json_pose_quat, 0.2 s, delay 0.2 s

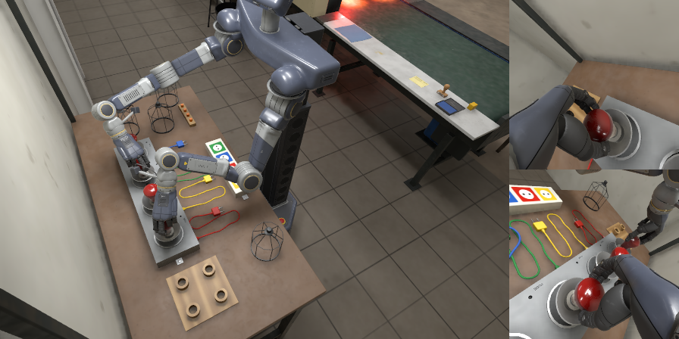R 576 1 145, 0 -1 -100, -34 94 -1, 54, tips 15 12 125, 24 81 126, 7 80 126, -10 40 66, -22 39 60. L 575 292 144, 0 0 -100, -53 -85 0, 54, tips 15 -11 125, 24 -79 126, 6 -80 125, -10 -40 66, -22 -39 60. Base. Camera 610 877 1117, -34 -52 -78, -88 48 6
{"right": {"position": [0.576, 0.001, 0.145], "rotation": [0.001, -0.172, 0.985, -0.003], "gripper": 0.054, "thumb": [0.015, 0.012, 0.125], "index": [0.024, 0.081, 0.126], "middle": [0.007, 0.080, 0.126], "ring": [-0.010, 0.040, 0.066], "little": [-0.022, 0.039, 0.060]}, "left": {"position": [0.575, 0.292, 0.144], "rotation": [0.000, -0.962, 0.274, 0.001], "gripper": 0.054, "thumb": [0.015, -0.011, 0.125], "index": [0.024, -0.079, 0.126], "middle": [0.006, -0.080, 0.125], "ring": [-0.010, -0.040, 0.066], "little": [-0.022, -0.039, 0.060]}, "base": [0.000, 0.000, 0.000]}

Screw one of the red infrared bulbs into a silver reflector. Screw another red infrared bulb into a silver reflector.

{"right": {"position": [0.575, 0.000, 0.145], "rotation": [0.002, 0.188, 0.982, -0.003], "gripper": 0.036, "thumb": [0.016, 0.029, 0.123], "index": [0.023, 0.073, 0.125], "middle": [0.007, 0.071, 0.124], "ring": [-0.010, 0.040, 0.063], "little": [-0.021, 0.039, 0.057]}, "left": {"position": [0.574, 0.291, 0.144], "rotation": [-0.001, -0.801, 0.598, 0.002], "gripper": 0.036, "thumb": [0.016, -0.029, 0.123], "index": [0.023, -0.071, 0.125], "middle": [0.006, -0.072, 0.123], "ring": [-0.010, -0.040, 0.063], "little": [-0.021, -0.039, 0.057]}}
